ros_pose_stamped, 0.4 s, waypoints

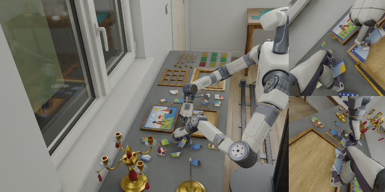R 504 28 24, 2 0 -100, 6 100 0, 30, tips 16 16 108, 16 78 109, 6 45 63, -10 43 56, -22 42 51. L 525 189 9, 0 0 -100, -98 19 0, 32, tips 16 -15 108, 15 -80 109, 6 -44 74, -10 -40 66, -21 -39 60. Base. Camera 313 1415 1126, 27 -81 -53, -96 -26 -9
right_pose: {position: {x: 0.5042, y: 0.0285, z: 0.0236}, orientation: {x: 0.032, y: 0.999, z: 0.002, w: 0.010}}
right_gripper: {position: 0.0302}
right_thumb: {thumb_x: 0.0156, thumb_y: 0.0161, thumb_z: 0.1080}
right_index: {index_x: 0.0157, index_y: 0.0781, index_z: 0.1089}
right_middle: {middle_x: 0.0063, middle_y: 0.0446, middle_z: 0.0632}
right_ring: {ring_x: -0.0103, ring_y: 0.0432, ring_z: 0.0561}
right_little: {little_x: -0.0221, little_y: 0.0418, little_z: 0.0511}
left_pose: {position: {x: 0.5254, y: 0.1890, z: 0.0091}, orientation: {x: -0.635, y: 0.772, z: 0.001, w: 0.003}}
left_gripper: {position: 0.0321}
left_thumb: {thumb_x: 0.0157, thumb_y: -0.0145, thumb_z: 0.1080}
left_index: {index_x: 0.0155, index_y: -0.0796, index_z: 0.1091}
left_middle: {middle_x: 0.0063, middle_y: -0.0436, middle_z: 0.0740}
left_ring: {ring_x: -0.0101, ring_y: -0.0399, ring_z: 0.0660}
left_little: {little_x: -0.0210, little_y: -0.0387, little_z: 0.0597}
base: {forward: 0.0000, left: 0.0000, turn_left: 0.000}

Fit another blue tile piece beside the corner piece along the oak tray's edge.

right_pose: {position: {x: 0.5048, y: 0.0293, z: 0.0236}, orientation: {x: 0.032, y: 0.999, z: 0.000, w: 0.014}}
right_gripper: {position: 0.0150}
right_thumb: {thumb_x: 0.0164, thumb_y: 0.0279, thumb_z: 0.1058}
right_index: {index_x: 0.0177, index_y: 0.0660, index_z: 0.1055}
right_middle: {middle_x: 0.0063, middle_y: 0.0448, middle_z: 0.0639}
right_ring: {ring_x: -0.0106, ring_y: 0.0427, ring_z: 0.0556}
right_little: {little_x: -0.0217, little_y: 0.0418, little_z: 0.0511}
left_pose: {position: {x: 0.5254, y: 0.1889, z: 0.0032}, orientation: {x: -0.635, y: 0.772, z: 0.001, w: 0.002}}
left_gripper: {position: 0.0322}
left_thumb: {thumb_x: 0.0156, thumb_y: -0.0145, thumb_z: 0.1079}
left_index: {index_x: 0.0153, index_y: -0.0797, index_z: 0.1090}
left_middle: {middle_x: 0.0063, middle_y: -0.0437, middle_z: 0.0736}
left_ring: {ring_x: -0.0102, ring_y: -0.0400, ring_z: 0.0652}
left_little: {little_x: -0.0207, little_y: -0.0386, little_z: 0.0597}
